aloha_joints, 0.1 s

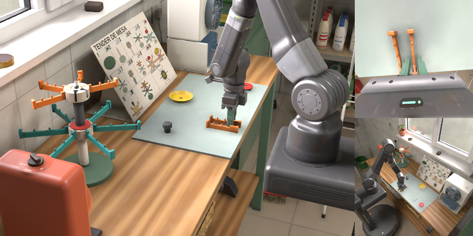R joints 22 45 117 -1 18 -21, 346 -188 25, 0 0 -100, 0 -100 0, 18. Torso joints 537. Base. Camera 2 1255 859, 31 -82 -49, -94 -35 1
[0.388, 0.786, 2.038, -0.009, 0.313, -0.375, 0.16, 0.537, 0.000, 0.000, 0.000]

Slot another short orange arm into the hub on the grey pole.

[0.389, 0.787, 2.040, -0.009, 0.311, -0.376, 0.00, 0.537, 0.000, 0.000, 0.000]
